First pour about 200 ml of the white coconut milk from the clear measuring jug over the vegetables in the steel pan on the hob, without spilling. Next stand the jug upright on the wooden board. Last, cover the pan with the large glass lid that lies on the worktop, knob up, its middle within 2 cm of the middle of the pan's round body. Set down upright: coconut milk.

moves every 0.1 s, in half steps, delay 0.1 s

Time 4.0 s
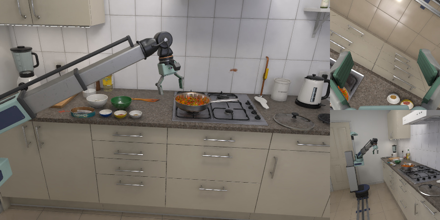C524 R511589507520598491413513453096e478543504

hold
B500496500
B500485500
B500470500
B500457500
B500447500
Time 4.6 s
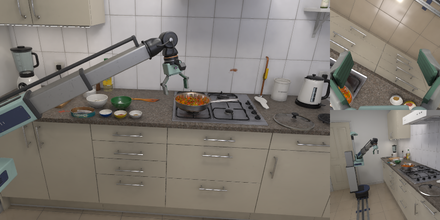C524 R519589506520598491413513453096e483543504

B500441500
B500439501
B500442501
B500449500
B500459500
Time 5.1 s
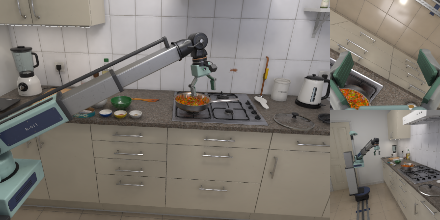C524 R550589505520598491413513453096e514543502

B500472500
B500487500
hold
hold
hold
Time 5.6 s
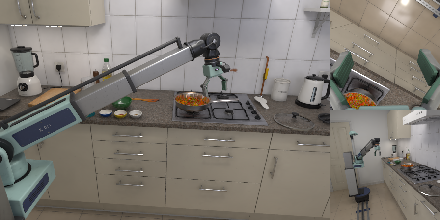C524 R559589504520598491413513453096e527543502

hold
hold
R483502511500504498460
R464504525502508498460
R435506543505512497460
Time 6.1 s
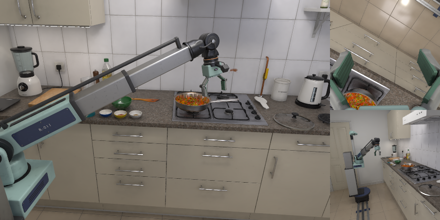C524 R558589505520598491412514454096e526543502

R414508557505516497500
R400512566507520495500
R392512571507522495460
R390512572507522495460
R390512572507522497475
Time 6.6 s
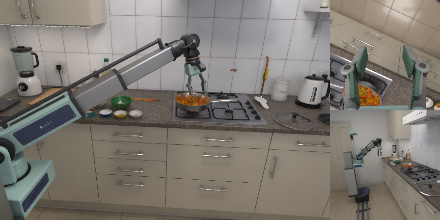C524 R539591518522597492408519467056e508546512

R390514574509522498500
R392514575509522496500
R390512574509522496500
R390512574509520496500
R390512574509520498500
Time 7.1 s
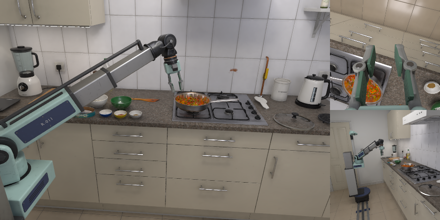C524 R515594535524597494404523484030e485549524

R390512572509522498500
R390512572509522498500
R390512572509522496500
R390512574509522496500
R390512574509522498500
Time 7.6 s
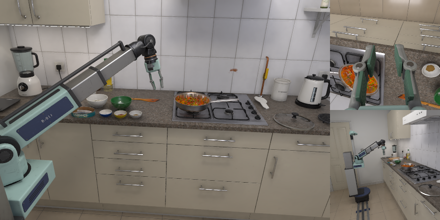C524 R491597551527596496404527501030e462552537

R390512574509520498500
R392512575509520498500
R390512574511522498500
R390512574511522498500
R390512574511522498500
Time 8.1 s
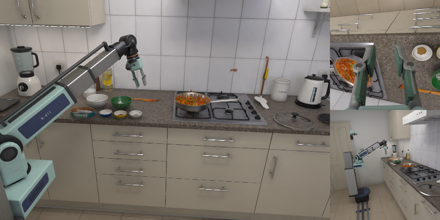C524 R468599568529596498406528518030e440555550

R390512574509520498500
R390512574509520498500
R390512572511522498500
R390512572511522498500
R390512572511522498500
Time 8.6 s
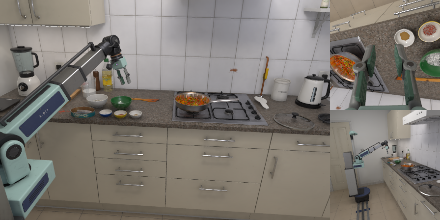C524 R444602584531595500411529535030e418558563

R390512574511520498500
R390514574511520498500
R390514574511520498500
R390512574511522498500
R390512574511522498500
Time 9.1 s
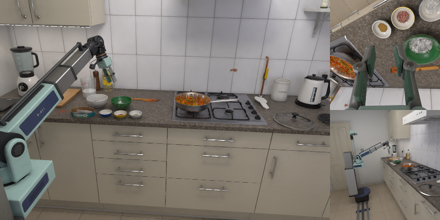C524 R420605600533594502419527551030e397560576

R390512574511522498500
R392512575511520498500
R390512574510520500500
R390512572510520500500
R390512572511520498500
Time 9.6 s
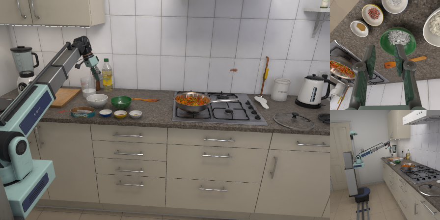C524 R396607617535594503429524566030e375563590

R390512572513520499500
R390512574513520499500
R390512574512520501500
R390512574510520500500
R390512574510522500500
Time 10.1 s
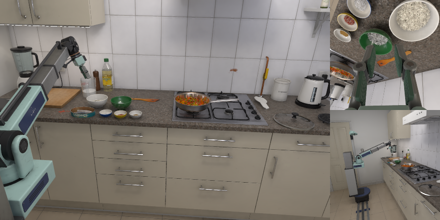C524 R373610633537593506440519578030e354565605

R390512574511522498500
R390512574513520499500
R390512572513520499500
R390512572512520501500
R390514574512520501500
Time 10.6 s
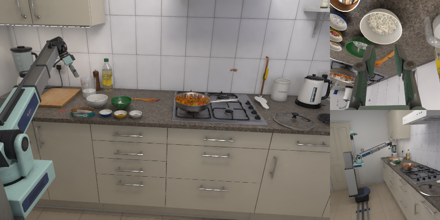C524 R349612650539592507454513588030e332567620

R390514574512520501500
R394516575513520499500
R405530578515524499500
R428552578516526500500
R473574568516526501500
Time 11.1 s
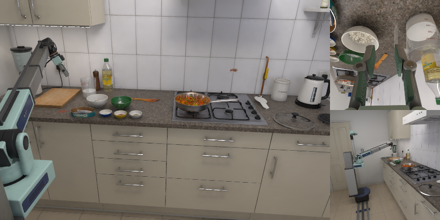C524 R327617666541591509469504595030e310570636

R514584550514520501500
R538578531
R541562517504506501500
R527536508
R514516503
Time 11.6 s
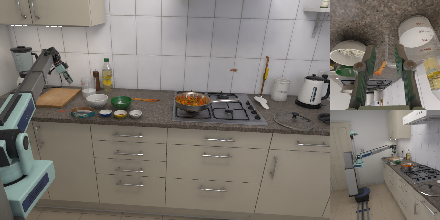C524 R330633675542590511480497598030e310585645

hold
hold
hold
R513512505501500494493
R531526509503500488500
R552546515504502482500
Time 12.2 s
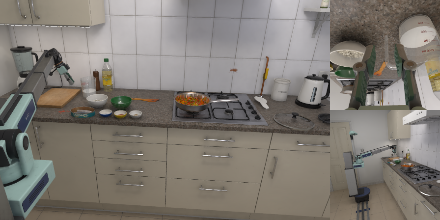C524 R332635676544589511481497598030e311587645

R568556519504502480500
R569554519504504482500
R568548517503502486500
R564538516
R563532514501500494500
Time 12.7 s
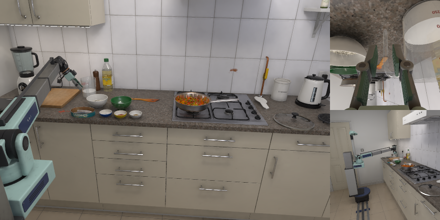C524 R346645679555583512482497598023e318600648

R559526513
R551522511
R533512507
R516506503
hold
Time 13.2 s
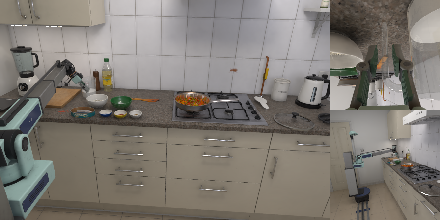C524 R356650682556582513482497598023e327605650

R502500500500500500477
hold
hold
hold
hold
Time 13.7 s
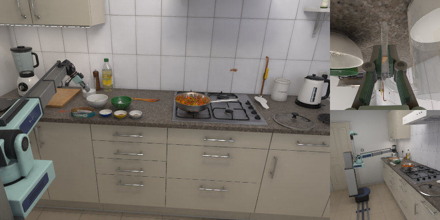C524 R357650682556582513482497598009e328606650

hold
R500498500
R500488500
R500472500
R500452500
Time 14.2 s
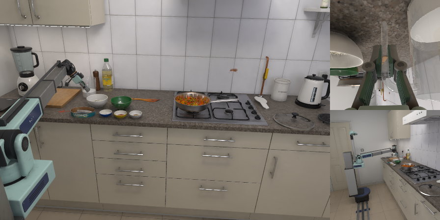C524 R357650682556582512482498598009e328605650

R500440500
R498438500
R498450498
R498466500
hold
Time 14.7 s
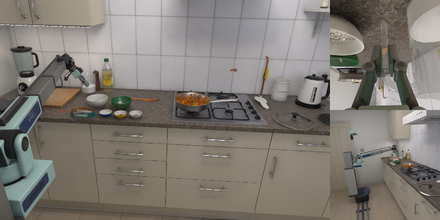C524 R357639682556582512482498598009e328596650

hold
R500498500504500501500
hold
R502494498506500501500
R507478495
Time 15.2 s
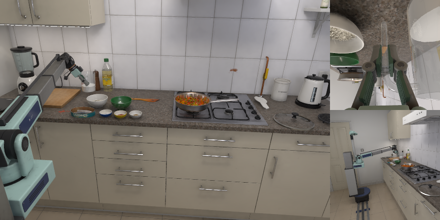C524 R357638682556582512482498598009e328594650

R518456492506498501500
R536430485
R554416477504496501500
R576412470504494501500
R592424463504492499500
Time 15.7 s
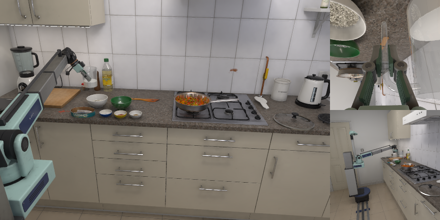C524 R363627679555582514480497598009e333586647

R609442458502492498500
R616464456500492498500
R623478453500492498500
R625488454500492498500
R625492452
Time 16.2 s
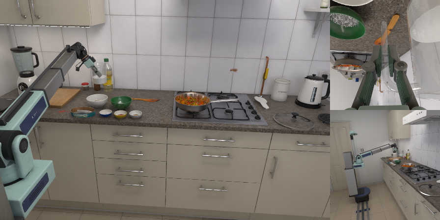C524 R387617670555582517474498597009e353576637

R625492454500494500500
R623492453500492500500
R625490454500492498500
R625492452500492498500
R625492454500492498500
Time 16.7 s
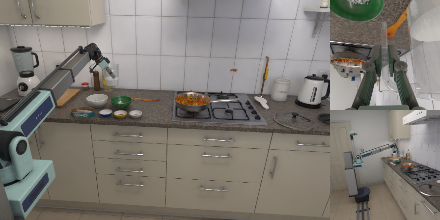C524 R415616659554582518468500595009e378575626

R623492453500492498500
R623490453502492498500
R623492451500492498500
R625492452500492500500
R625492452500494500500
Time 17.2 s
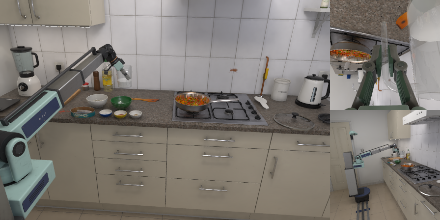C524 R442615649554582520462502593009e401575615

R625492454500494500500
R623492453500492498500
R623492453500492498500
R623492453500492498500
R625492452500492500500
